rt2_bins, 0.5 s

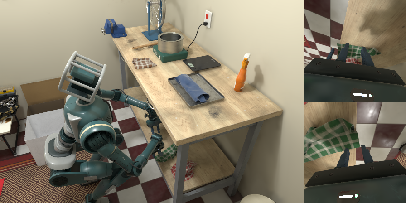R 438 -44 292, 3 14 -99, -97 -24 -6, 37. L 493 106 359, 6 -37 -93, 99 17 -1, 38. Base. Camera 42 -1081 1647, 27 75 -61, 94 -34 -1

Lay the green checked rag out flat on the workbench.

0 129 130 111 128 128 128 169 128 128 128 128 128 128 168 128 128 128
